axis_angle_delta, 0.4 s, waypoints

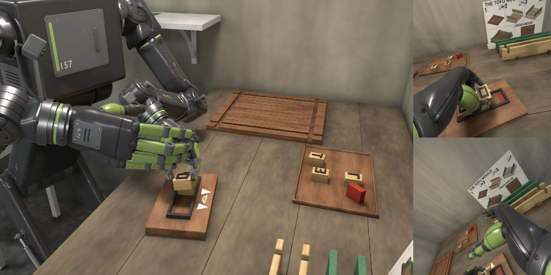R 536 -171 297, 10 97 -23, 99 -13 -11, 96, tips 15 -12 123, 21 106 124, 4 106 125, -13 107 122, -28 104 102. L 439 -17 87, 36 -35 -86, -86 -48 -16, 21, tips 15 -21 124, 15 -70 125, 7 -44 63, -10 -42 56, -22 -41 51. Base. Camera 923 -562 538, -55 71 -44, 80 61 0

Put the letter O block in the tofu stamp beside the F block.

right position: 0.0 0.0 0.0; rotation: -0.83 -0.56 0.04 0.1
left position: 0.1 0.1 -0.4; rotation: 0.89 0.21 0.41 0.6; gripper: 0.6; thumb: 0.2 -2.0 -0.5; index: 0.3 1.9 -0.6; middle: 0.0 0.0 0.0; ring: 0.0 0.0 0.0; little: 0.1 0.0 0.0
base: 0.0 0.0 0.0
